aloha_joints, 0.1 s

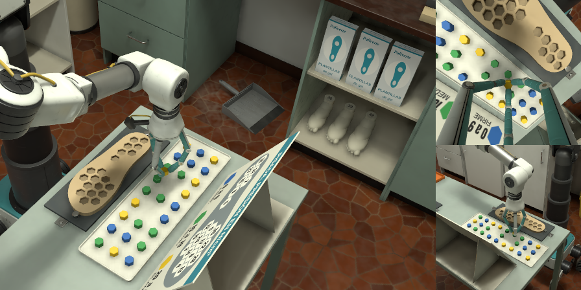R joints 78 22 -111 105 71 -69 -10, 483 8 48, 0 0 -100, -16 99 0, 15, tips 0 -14 199, 12 7 199, -11 7 199. Torso joints 478. Camera 979 -755 1143, -29 61 -74, 86 51 9
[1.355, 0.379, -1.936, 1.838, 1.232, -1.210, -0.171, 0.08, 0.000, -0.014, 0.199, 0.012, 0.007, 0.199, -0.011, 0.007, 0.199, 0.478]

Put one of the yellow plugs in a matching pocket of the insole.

[1.331, 0.362, -1.949, 1.957, 1.163, -1.247, 0.029, 0.00, 0.000, -0.007, 0.197, 0.001, 0.001, 0.195, -0.001, 0.001, 0.195, 0.479]
